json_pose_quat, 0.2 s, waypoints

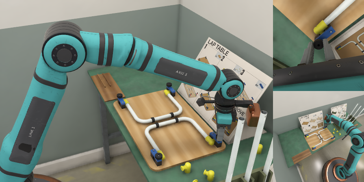R 809 -220 767, 0 0 -100, 56 83 0, 25. Camera 138 -903 1546, 36 76 -54, 90 -44 -1
{"arm": {"position": [0.809, -0.220, 0.767], "rotation": [0.001, 0.293, 0.956, 0.001], "gripper": 0.025}}

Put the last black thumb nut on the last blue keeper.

{"arm": {"position": [0.809, -0.219, 0.764], "rotation": [0.000, 0.679, 0.734, 0.001], "gripper": 0.000}}
